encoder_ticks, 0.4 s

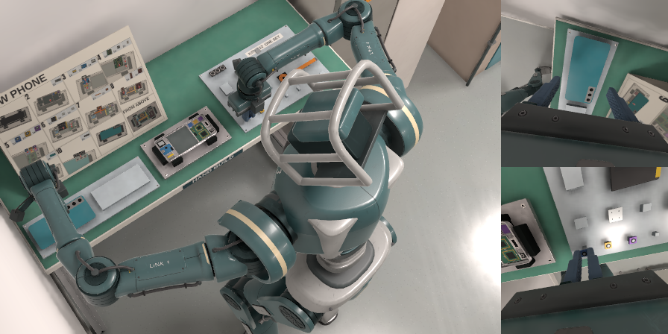R joints 81 39 -95 114 -101 84 -95, 389 -128 35, 0 -1 -100, -16 -99 1, 12. L joints 86 61 -91 77 -91 85 -84, 509 432 76, 0 0 -100, 99 -16 0, 88. Torso joints 416. Base. Camera -268 618 1725, 29 -34 -90, -71 -70 4
2966,2496,967,3350,896,2999,967,12,3023,2746,1010,2919,1015,3012,1095,88,416,0,0,2048

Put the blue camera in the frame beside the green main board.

2995,2355,1000,3205,943,3034,955,9,3023,2746,1010,2919,1015,3012,1095,88,416,0,0,2048
